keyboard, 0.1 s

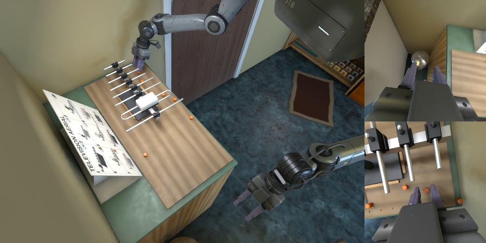R -206 899 915, -30 93 -22, -60 0 80, 28. L 224 760 162, -53 77 -36, -57 0 82, 44. Base. Camera 967, 3 84 54, 100 -4 0

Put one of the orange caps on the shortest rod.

R> f9
